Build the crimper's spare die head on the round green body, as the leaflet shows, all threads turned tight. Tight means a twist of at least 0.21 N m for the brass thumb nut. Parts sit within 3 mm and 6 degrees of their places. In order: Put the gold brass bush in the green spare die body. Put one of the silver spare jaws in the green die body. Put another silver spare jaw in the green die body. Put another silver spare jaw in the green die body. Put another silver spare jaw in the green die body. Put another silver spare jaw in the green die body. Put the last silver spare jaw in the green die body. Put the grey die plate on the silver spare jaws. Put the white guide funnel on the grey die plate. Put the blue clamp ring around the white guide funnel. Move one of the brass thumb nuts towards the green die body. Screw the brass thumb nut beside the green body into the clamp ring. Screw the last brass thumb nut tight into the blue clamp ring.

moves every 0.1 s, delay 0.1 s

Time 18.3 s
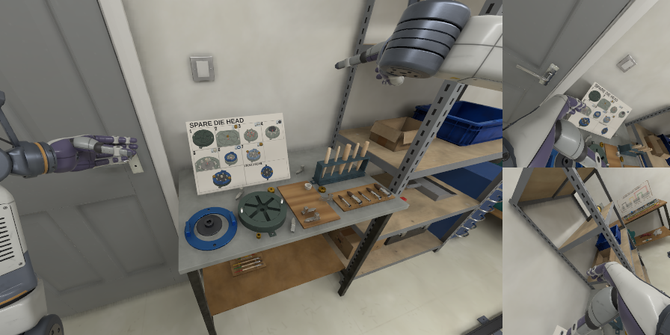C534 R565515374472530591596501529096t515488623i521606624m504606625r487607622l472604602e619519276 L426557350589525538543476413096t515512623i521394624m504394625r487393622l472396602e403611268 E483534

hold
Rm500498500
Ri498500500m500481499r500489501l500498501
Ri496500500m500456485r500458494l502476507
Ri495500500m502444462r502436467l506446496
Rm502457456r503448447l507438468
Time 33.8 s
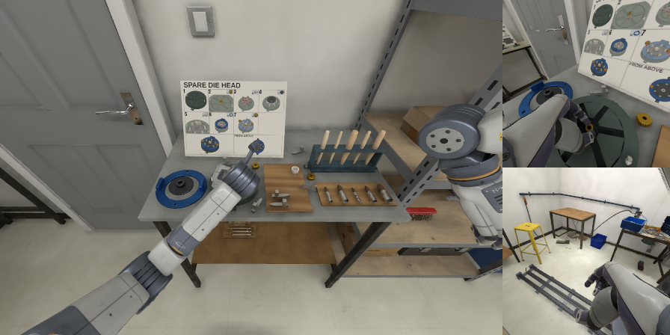C543 R611583290550587507518498402028t515517624i515576625m506544574r490540566l479539560e617503254 L484627363524588542586500449002t516464624i516439625m507455563r490457556l478458551e438624283 E500543

Lt500493498
L501501499
hold
hold
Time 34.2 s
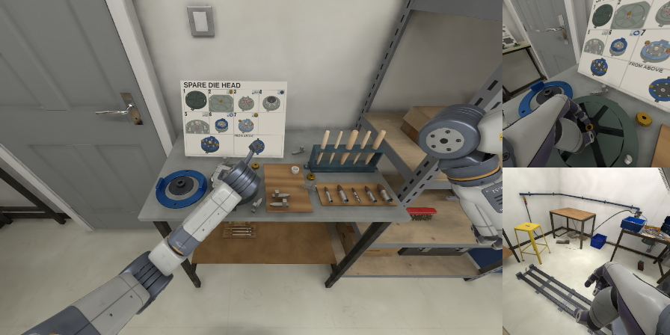C543 R611583290550586507518498402028t515517624i515576625m506544574r490540566l479539560e617503254 L484627362524588542586500449002t517464624i516438625m507455563r490457556l478458551e438624283 E500543

L500501500t499495499i500508498
Lt500498499i500503499
Lt500501500i500499500
Lt500503500i501497500
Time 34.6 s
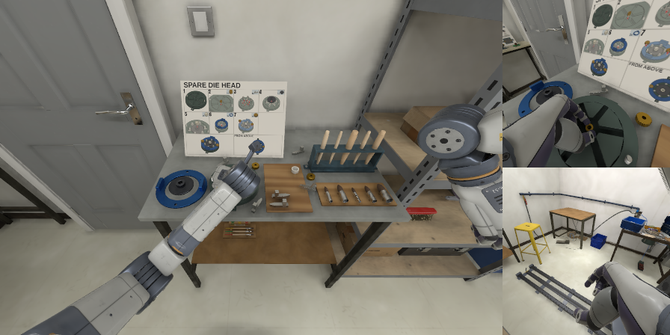C543 R611583290550587507518498402028t515517624i515576625m506544574r490540566l479539560e617503254 L484627363524588542586500449003t517465624i515438625m507455563r490457556l478458551e438624283 E500543

hold
Li500498500
hold
hold
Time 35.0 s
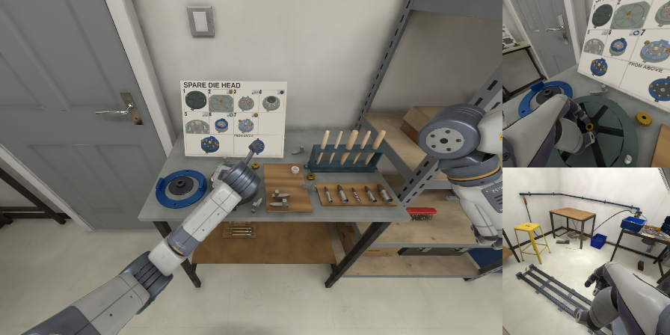C543 R611583290550587507518498402028t515517624i515576625m506544574r490540566l479539560e617503254 L484627362524588542586500449004t518465623i517436625m507455563r490457556l478458551e438624283 E500543

L500490499499499499500t499503500
L500482499498499499500t499504500e501491511
L501483500t499504500m500500501e489483519
L500493501t499503501i500501500m500501505r500500503l500501501e475477523
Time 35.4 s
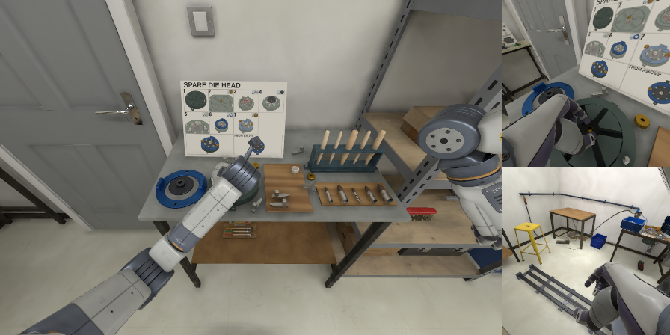C543 R611583290550587507518498402028t515517624i515576625m506544574r490540566l479539560e617503254 L485623362525588540587499450007t517468624i516435625m507455563r490457556l478458551e438622284 E500543

Li499501500m500501506r500501504l501502505e469472524
Lt498501501m500500507r500502507l500502504e470469523
Li499500500m500502504r500501504l501502506e473467522
Lt499500500m500501504r500500503e476466521
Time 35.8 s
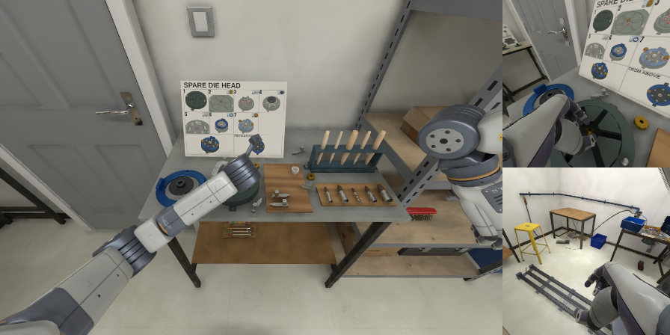C543 R611583290550586507518498402028t515517624i515576625m506544574r490540566l479539560e617503254 L485622362524588541587499450009t516470625i515436625m507456569r490459561l478460555e428612293 E500543

L500499500m500501503r500500502l501501504e479463520
Lm499499503r500500502e482461519
Le484459518
Lr500501501e487459517
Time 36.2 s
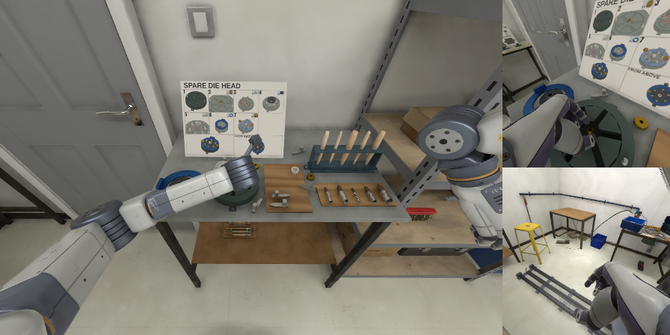C543 R611584290550586507518498402028t515517624i515576625m506544574r490540566l479539560e617503254 L485622362524588541587499450009t515470625i515436625m506457573r490459564l479461559e420598302 E500543

Lr500501501e490457516
Le494455515
Lr500501501e497455513
L501498500498499499500t500506500i500495500e500457511
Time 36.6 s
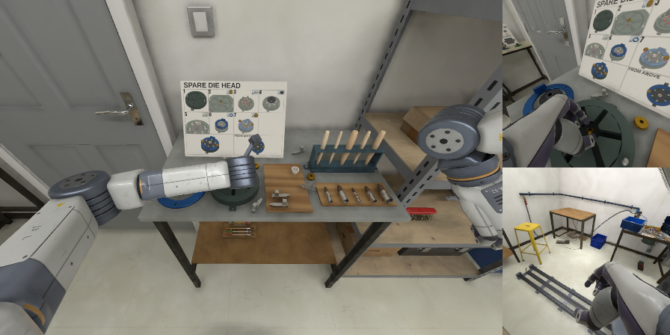C543 R611583290550586507518498402028t515517624i515576625m506544574r490540566l479539560e617503254 L485622362524588541587499450009t515470625i515436625m506457574r490459565l479461559e416581308 E500543

L506492499491495494500t500518500i500483500e504469508
L513485498484491489500t500519500i500481500e510479507
L518487497483491488500e511490505
L517494496487493490500e512497504
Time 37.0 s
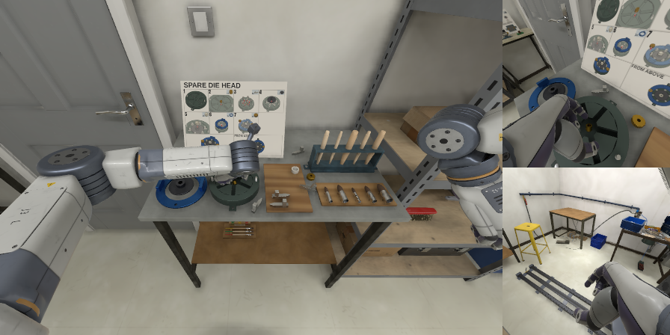C543 R611583290550586507518498402028t515517624i515576625m506544574r490540566l479539560e617503254 L488618361530590531590484459034t515487625i515419626m506457574r490460566l479461559e417568312 E500543

L511499497493496494500e508502502
L504500499497498497500t500501500
hold
L500500500
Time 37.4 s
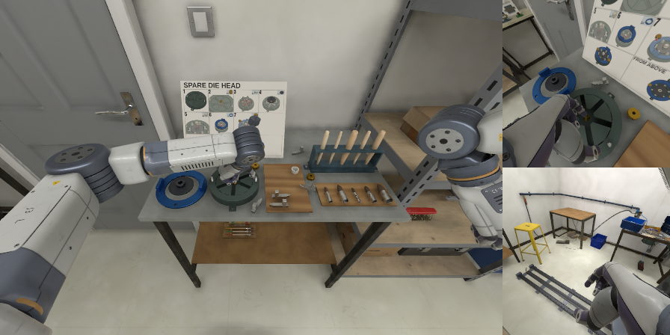C543 R611583290550586507518498402028t515517624i515576625m506544574r490540566l479539560e617503254 L492618360536590524590474465039t515490625i515416625m506457574r490460566l479461559e420568313 E500543

hold
L501502500
L501506500
L500509500
L500510501
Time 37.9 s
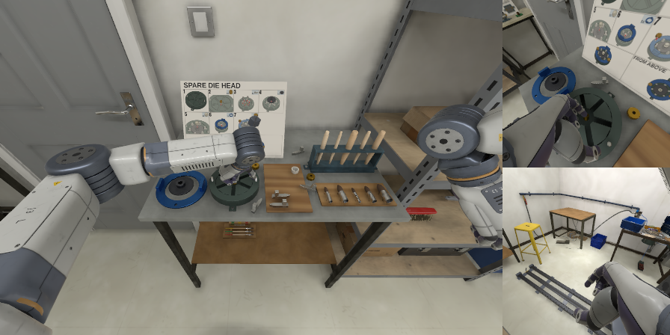C543 R611583290550587507518498402028t515517624i515576625m506544574r490540566l479539560e617503254 L492619360536590524590474465039t515491625i515416625m506457574r490460566l479461559e421568313 E500543

L500509501
L500507500
L500504499
hold
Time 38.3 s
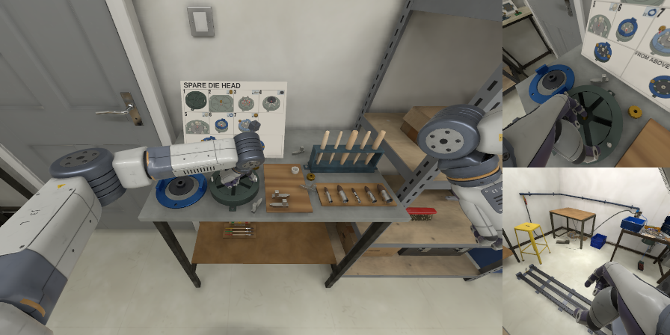C543 R611583290550587507518498402028t515517624i515576625m506544574r490540566l479539560e617503254 L492622360536590524590474465039t515491625i515416625m506457574r490460566l479461559e421570312 E500543

L500501498
hold
hold
hold
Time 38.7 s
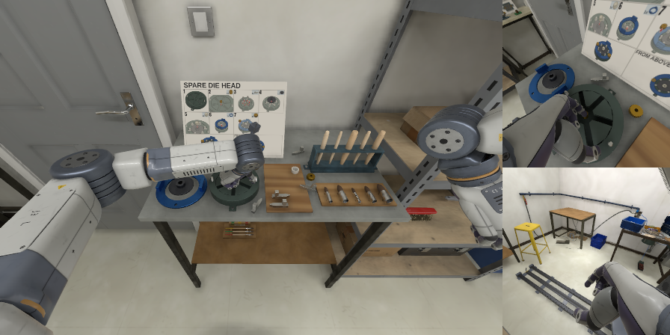C543 R611583290550587507518498402028t515517624i515576625m506544574r490540566l479539560e617503254 L492623360536590524590474465039t515491625i515416625m506457574r490460566l479461559e421571312 E500543

L500502501
L500503501
L500504500
L500504500
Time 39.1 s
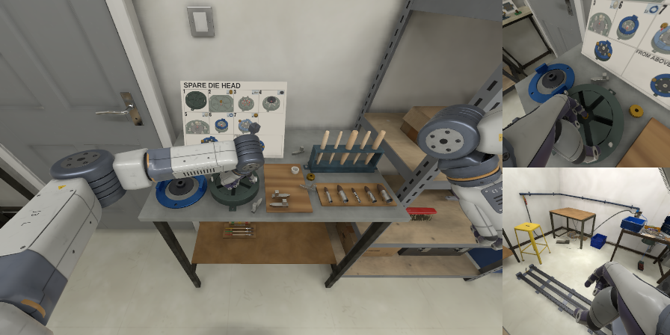C543 R611583290550587507518498402028t515517624i515576625m506544574r490540566l479539560e617503254 L492623360536590524590474465039t515491625i515416625m506457574r490460566l479461559e421571312 E500543

hold
hold
hold
hold
L500492501
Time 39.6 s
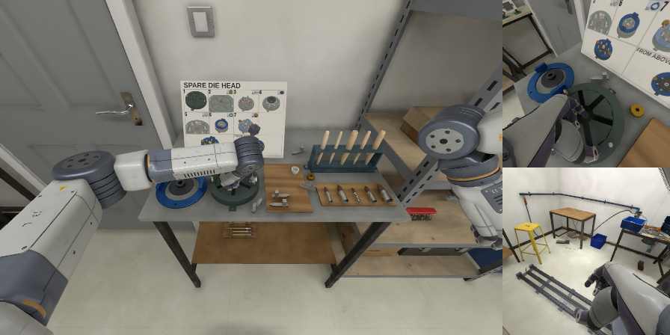C543 R611583290550587507518498402028t515517624i515576625m506544574r490540566l479539560e617503254 L492624360536590524590474465039t515491625i515416625m506457574r490460566l479461559e421571312 E500543

L498484504501501501500
L490486515503505502500
L481494527506509504500e487489498
L473500539509512506500e482489496
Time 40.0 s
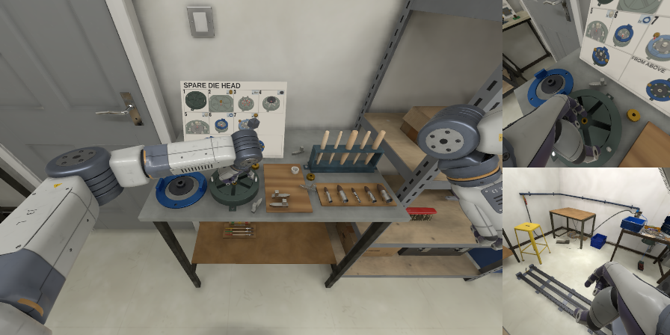C543 R611583290550587507518498402028t515517624i515576625m506544574r490540566l479539560e617503254 L490620364535590525589476461039t515491625i515416625m506457574r490460566l479461559e420569312 E500543

L471500543512515506500t500495500i500506500
L470500542512515506500t500489500i500512500
L472500538512514505500t500489500i500512500
L477500533510512503500t500490500i500512500
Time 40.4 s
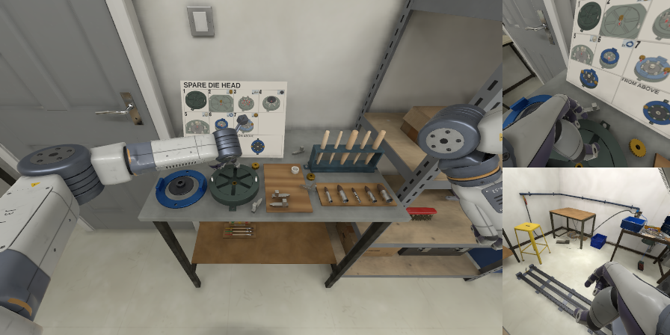C543 R611583290550587507518498402028t515517624i515576625m506544574r490540566l479539560e617503254 L479620380533589532581491442029t515484625i515424626m506457574r490460566l479461559e412566310 E500543

L480502528508509502500t500491500i500506500
L485502522506506501500t500497500i500505500e490500495
L489503516505504500500t500496500e495499498
L494501509503502500500t500497499i500506499e496499498
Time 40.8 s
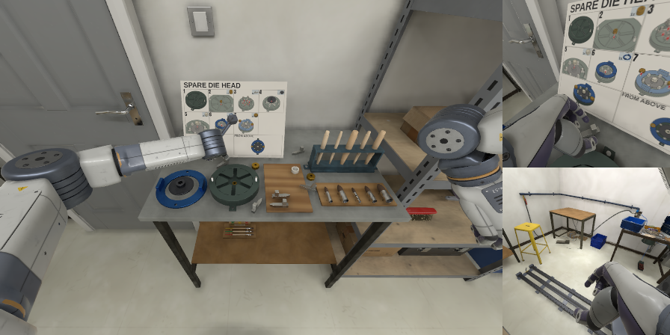C544 R611583290550587507518498402028t515517624i515576625m506544574r490540566l479539560e617503254 L472621391535586536573499432016t515475625i515432626m506457574r490460566l479461559e407567308 E500543

Lt500499500i500501500
Lt500499500
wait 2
L503505503500501500500
L506509505500502500500
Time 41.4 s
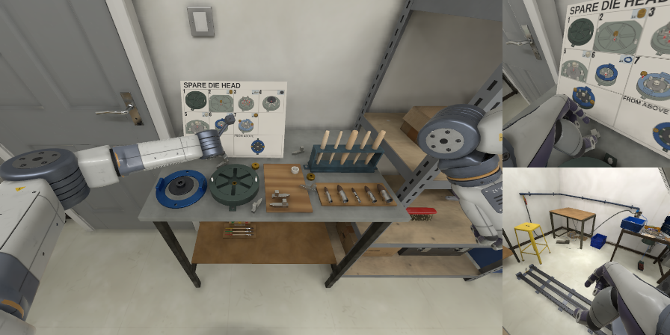C543 R611583290550587507518498402028t515517624i515576625m506544574r490540566l479539560e617503254 L470621393535586538573500431013t515473625i516433626m506457574r490460566l479461559e406567308 E500543

L505513505
L502513502500501500500
L500511500
L500506500t500494500i500506500
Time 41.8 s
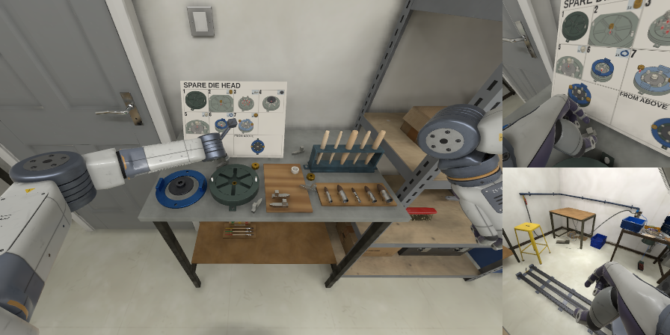C544 R611583290550587507518498402028t515517624i515576625m506544574r490540566l479539560e617503254 L472625394536586537571500430013t515473625i516433626m506457574r490460566l479461559e408569308 E500543

L500503500
Li500506500
Lt500495500i500506500
Lt500495500i501506500
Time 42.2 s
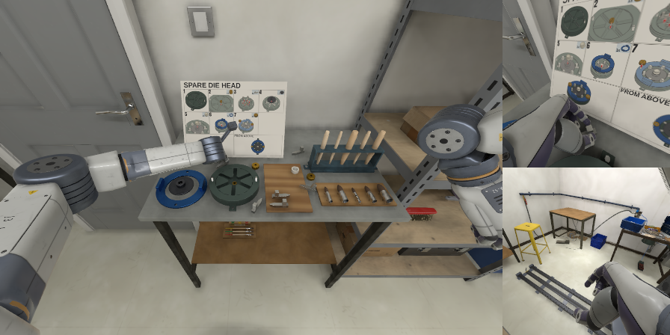C543 R611583290550587507518498402028t515517624i515576625m506544574r490540566l479539560e617503254 L472627394536586537571500430005t515468625i516439626m506457574r490460566l479461559e409570308 E500543

Lt500495500i501507500
Lt500497499i501504499
Lt500492497i501509496m500500499r500499498l500499499
Lt501486495i502514494m500500497r500500497l501500497
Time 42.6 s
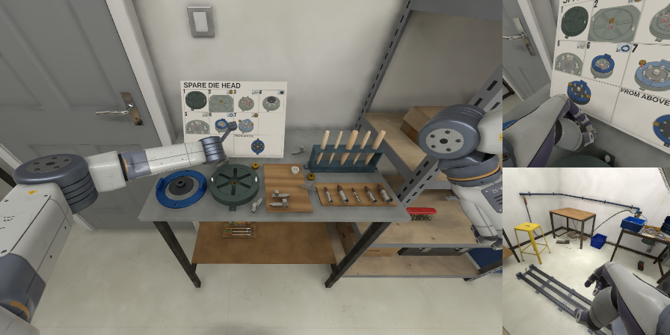C543 R611583290550586507518498402028t515517624i515576625m506544574r490540566l479539560e617503254 L472627394536586537571500430001t515466625i516442627m506457574r490460566l479461559e409570308 E500543

Lt501484494i502515494
L500498500500501500500m500500497r500500497l501500497
L501490499500504500500t502485495m500500497r500500497l500500497
L502481496501509499500m500500497
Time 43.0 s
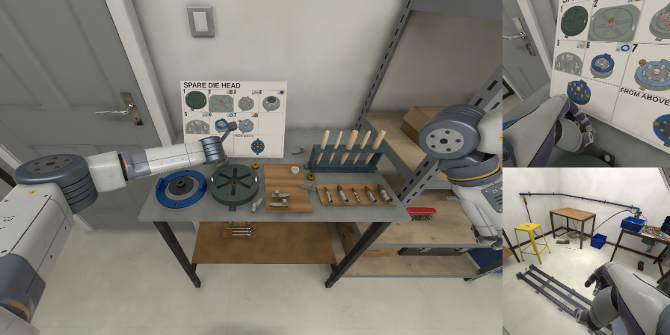C543 R611583290550587507518498402028t515517624i515576625m506544574r490540566l479539560e617503254 L472627394536586537571500429000t515465624i516443626m506456571r490460563l479461556e408570308 E500543

L508476487502518498500m500500497r500500497l500500498e476485490
L514477476502527497500m500500497l500499498e469486485
L519484468502534496500e470489484
L522492466501537495500m500500497r500499498l500499498e472492483
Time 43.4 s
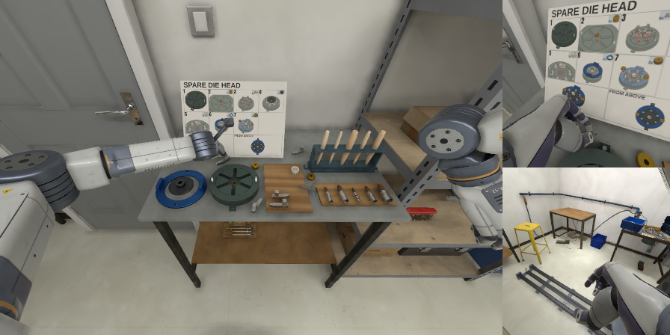C544 R611583290550587507518498402028t515517624i515576625m506544574r490540566l479539560e617503254 L476619389545584529553500415000t515465624i516443626m506456567r490460559l479461554e401565305 E500543

L523499466501539495500e478491486
L523500468500539494500m501500497r500499498l500499499
L521500471500535495500
L518499475500530495500
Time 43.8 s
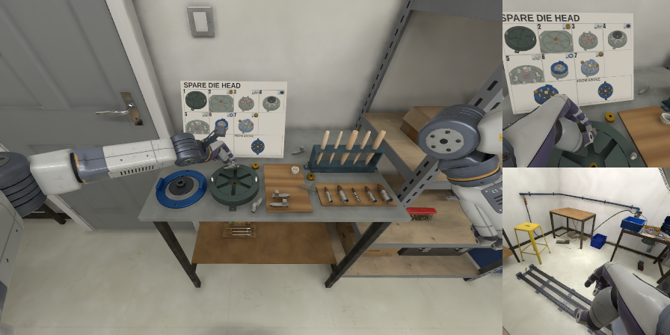C543 R611583290550587507518498402028t515517624i515576625m506544574r490540566l479539560e617503254 L485617374559581502505499400000t515465624i516443626m506456565r490459557l479460552e392562300 E500543

L517499477500526496500m500499499r499499499l500499499
L519499477499525496500
L520500475499524497500
L517500478499519497500
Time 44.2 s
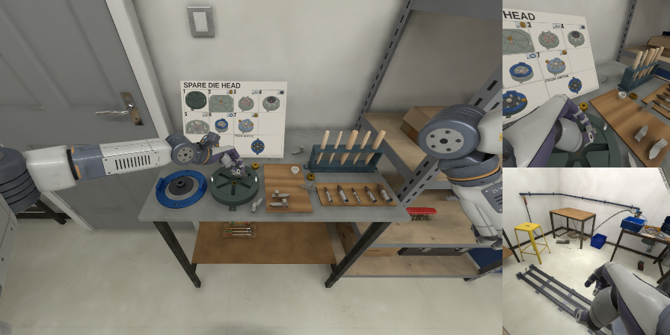C543 R611583290550587507518498402028t515517624i515576625m506544574r490540566l479539560e617503254 L492617364560577479468500405001t515465624i516443626m507455563r490458556l478458551e393561300 E500543

L512500483499513498500
L507500490
L503500496500503499500
hold
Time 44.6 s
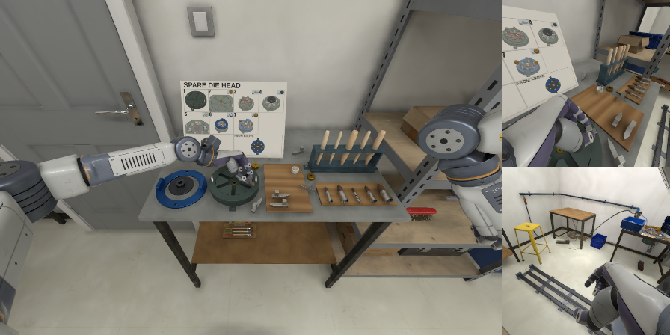C543 R611583290550587507518498402028t515517624i515576625m506544574r490540566l479539560e617503254 L497617356557576467450500413001t515465624i516443626m507455563r490458556l478458551e394568300 E500543

L499500500500500500500
hold
hold
hold
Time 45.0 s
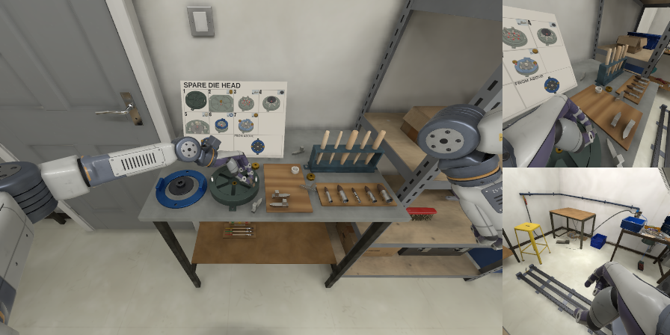C544 R611583290550587507518498402028t515517624i515576625m506544574r490540566l479539560e617503254 L497617356557575467449500414001t515465624i516443626m507455563r490458556l478458551e394568300 E500543

L499503501500497502500
L498506501500495503500
L496507502500495502500e498490500
L493506503
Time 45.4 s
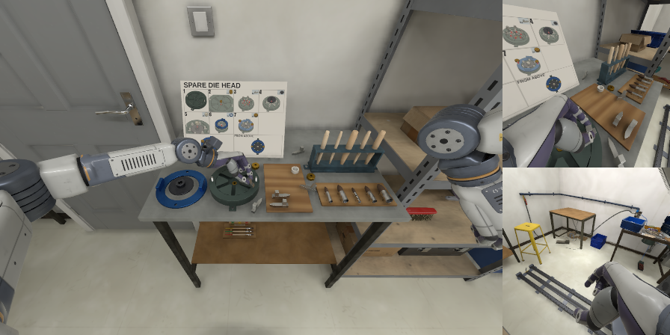C544 R611583290550587507518498402028t515517624i515576625m506544574r490540566l479539560e617503254 L497618356556577469452499412001t515465624i516443626m507455563r490458556l478458551e394566300 E500543

L492504504
L493504504501500501500
L495503503503500504500t504485495r500499500
L498502501504500507500
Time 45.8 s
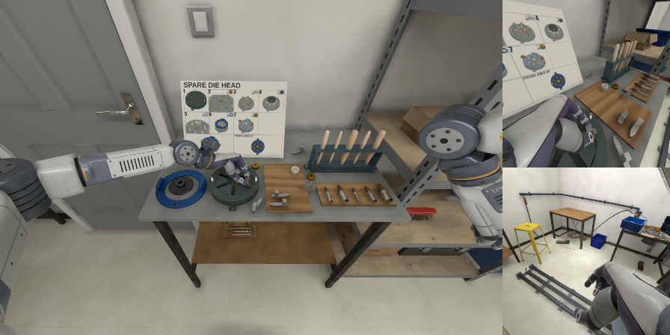C543 R611583290550587507518498402028t515517624i515576625m506544574r490540566l479539560e617503254 L494620358556577470454499411001t515465624i516443626m507455563r490458556l478458551e393566300 E500543

L502503499505500508500
L504505498505500509500
L504505497504500507500
L504503498503500505500
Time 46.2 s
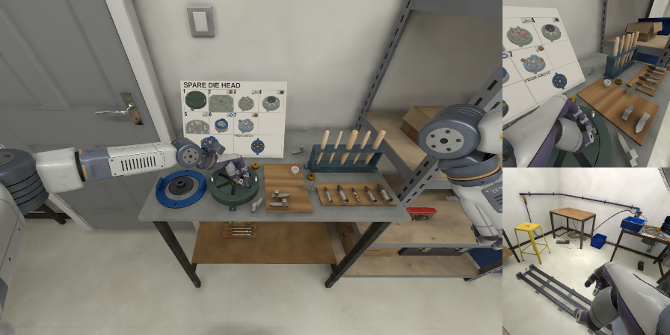C543 R611583290550587507518498402028t515517624i515576625m506544574r490540566l479539560e617503254 L494622358548584475454500411001t515465624i516443626m507455563r490457556l478458551e394561302 E500543

L502502499
hold
hold
Lt502489496i502511496
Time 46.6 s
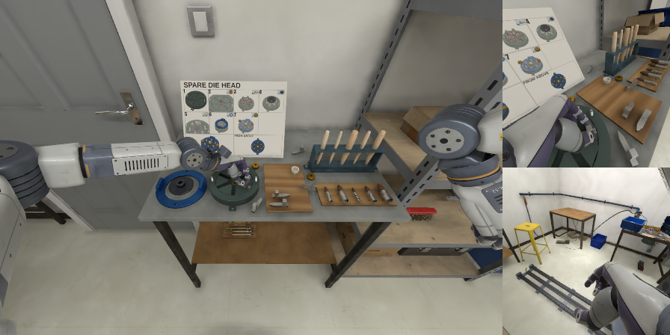C543 R611583290550586507518498402028t515517624i515576625m506544574r490540566l479539560e617503254 L495623358544587478454500411001t516465624i516443626m507455563r490457556l478458551e396559303 E500543

Lt501496499i501504499
Lt500501500i500499500
Lt500503500i499497500
Lt500505500i499495500
Lt500507500i499492500m500501505r500501502l500502504
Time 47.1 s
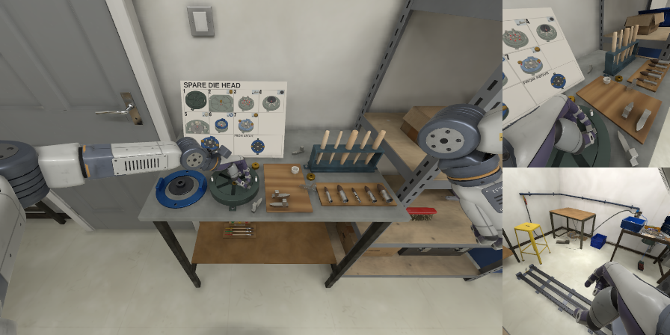C543 R611583290550587507518498402028t515517624i515576625m506544574r490540566l479539560e617503254 L495623358544587477454500411004t515467624i516441626m507455563r490457556l478458551e396559303 E500543

Lt500504500i499494500m500501504r500502506l500501503
Lm499501508r500501504l501502506
Lm499500504r500501503l501500504
Lm499499504r500500502
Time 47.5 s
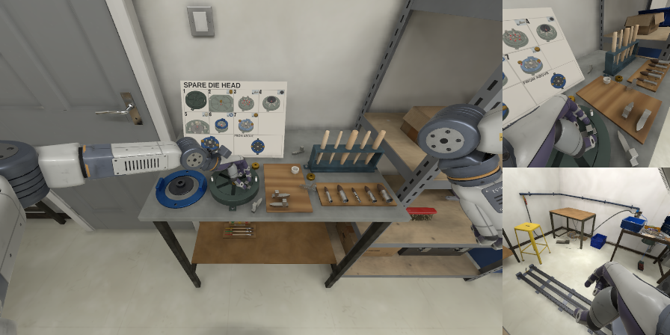C543 R611583290550587507518498402028t515517624i515576625m506544574r490540566l479539560e617503254 L495623358544587477454500411012t515472624i515434626m506457569r490459561l478460555e396559303 E500543

L501499499500501500500m500500502l500500502
L504492498500503500500m500500502r500500502l500500502
L508486497500506500500m500500502r500500502
L519488493500516501500m500500502r500500502l500500501
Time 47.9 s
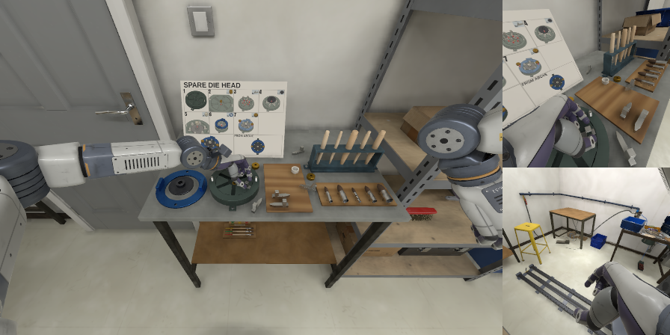C543 R611583290550587507518498402028t515517624i515576625m506544574r490540566l479539560e617503254 L496621357544587476452500412012t515472624i515434626m506456572r490459563l478460558e396558303 E500543

L530495488500527501500m500500502r500500502
L536500486499535500500l501501501
L536500487499537499500t500501500i500499500m500500501e542525517
L536499486500538499500e552519519
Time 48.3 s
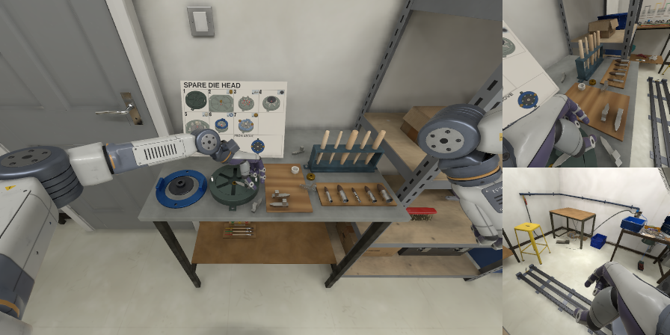C543 R611583290550586507518498402028t515517624i515576625m506544574r490540566l479539560e617503254 L507619352531587462424499435012t515472624i515434626m506457574r490459565l479461559e404565307 E500543

L535499485501538499500r500500501e557513517
L534500485500535500500e562509515
L532500486500531500500e559504510
L527500488500524500500
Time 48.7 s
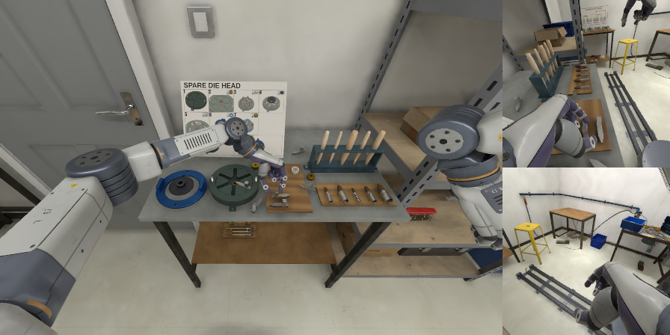C543 R611583290550586507518498402028t515517624i515576625m506544574r490540566l479539560e617503254 L519619346510587451402500480013t515473624i515433626m506457574r490459566l479461560e426571313 E500543

L520500491500517500500
L511500495500508500500
hold
hold
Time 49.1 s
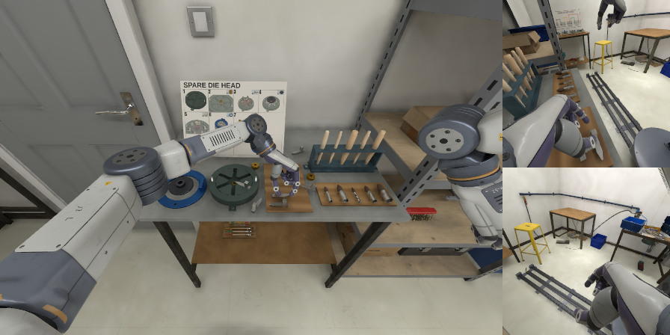C543 R611583290550587507518498402028t515517624i515576625m506544574r490540566l479539560e617503254 L526619342500586450400500500013t515473624i515433626m506457574r490459566l479461560e442571315 E500543

L499500500500500500500
hold
L500502498
L500507494500501500500
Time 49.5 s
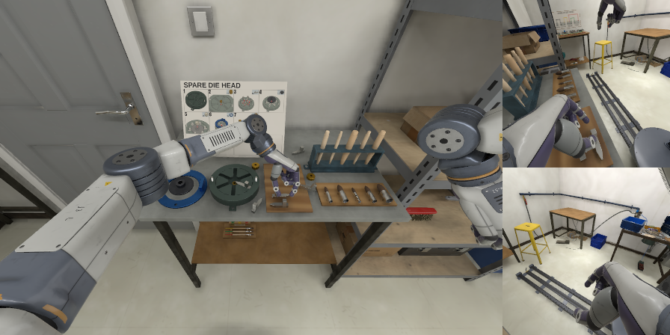C543 R611583290550587507518498402028t515517624i515576625m506544574r490540566l479539560e617503254 L526619342500586450400500500013t515473624i515433626m506457574r490459566l479461560e442571315 E500543

L500511493
L500513495
L500511499
L500509500
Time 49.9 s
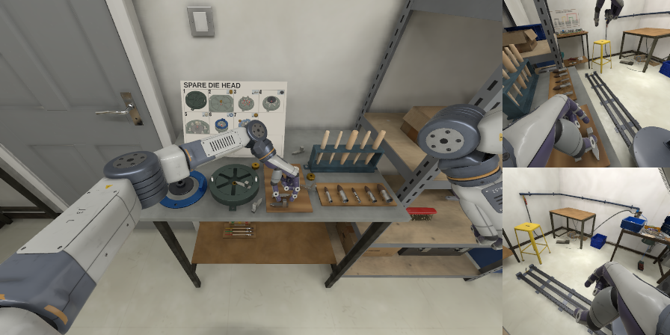C543 R611583290550587507518498402028t515517624i515576625m506544574r490540566l479539560e617503254 L526623340500586450400500501013t515473624i515433626m506457574r490459566l479461560e441574314 E500543

L500505500t500495500i501507500
L500502500
Lt500495500i501507499
Lt500496500i501507499
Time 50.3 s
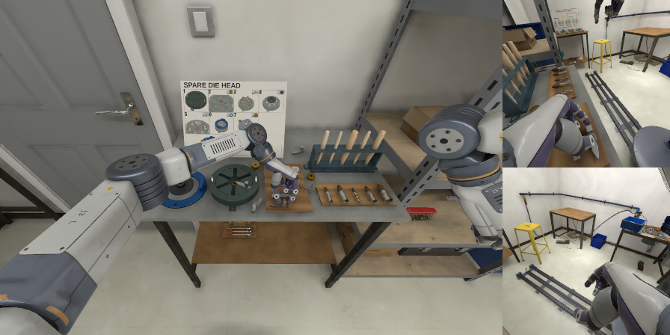C543 R611583290550587507518498402028t515517624i515576625m506544574r490540566l479539560e617503254 L526625340500586450400500501006t515469624i516439626m506457574r490459566l479461560e442575314 E500543

Lt500496500i500506500
Lt500496500i500504500
Lt500498499i500502499
Lt500493498i501507497m500500499r500500498l500500499
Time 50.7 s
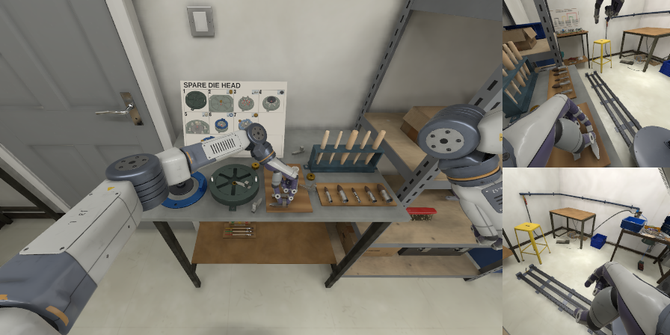C543 R611583290550587507518498402028t515517624i515576625m506544574r490540566l479539560e617503254 L526625340500586450400500501002t515467625i516442626m506457574r490459566l479461560e442575314 E500543

Lt501488496i502512495m500500497r500500497l500500497
Lt501486496i502513495l501500497
L499495500500497500500t501486495i502514495m500500497r500500497
L497484501500492500500m500500497r500500497l501499497
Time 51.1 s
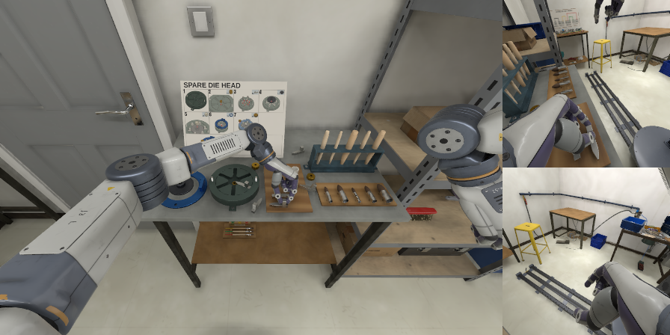C543 R611583290550587507518498402028t515517624i515576625m506544574r490540566l479539560e617503254 L526625340500586450400500501000t515465624i516443625m506456572r490460563l479461557e442575314 E500543

L490475505501482499500m500500497e461485500
L479471510501471498500t502487496m500500497r500500497e442481496
L469476513501464498500m500500497r500500497l500500498e431480489
L465483515501461497500e432479483
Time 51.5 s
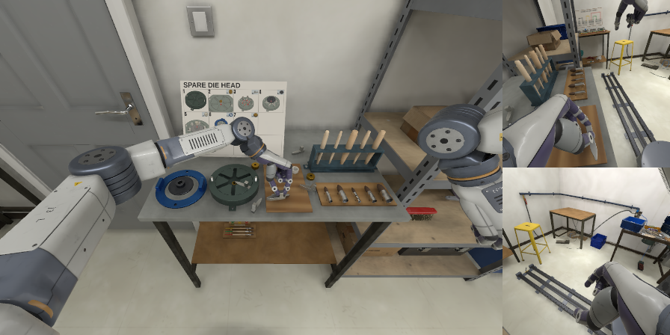C544 R611583290550587507518498402028t515517624i515576625m506544574r490540566l479539560e617503254 L521615343515587453404501472000t514465624i516444625m506456568r490460560l479460555e428570314 E500543

L465490515501460497500m500500497r500499497l500500498
L468495515501461498500
L472497512502464498500e468456485
L477498509502469498500i502513495m500499498r499499499l500499499e481457489
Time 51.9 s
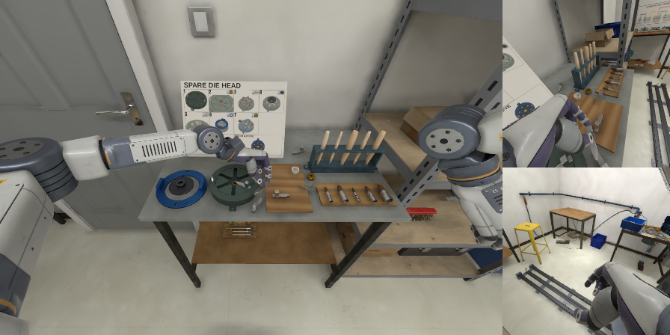C543 R611583290550587507518498402028t515517624i515576625m506544574r490540566l479539560e617503254 L509612350539587470432505427001t514466624i516444625m506456565r490459557l479460552e404560307 E500543

L480499507501474498500e483476489
L482501507500475499500e484504490
L479501509501471500500t503486495m500500499r500499499l500499499e482525490
Re500499501 L476499511502466500500e484528490
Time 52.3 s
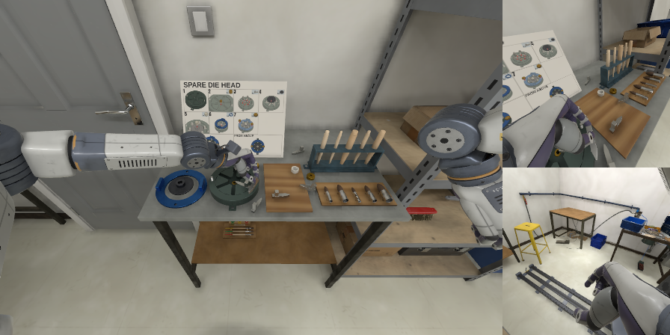C543 R611583290550587507518498402028t515517624i515576625m506544574r490540566l479539560e617503254 L501611353548587487463507407001t514466624i516444625m507455564r490458557l478459552e396550303 E500543

L474498512503462499500e491526493
L474500513503461499500e499522498
L473500514503460500500e508517504
L472500514503459501500e515513509
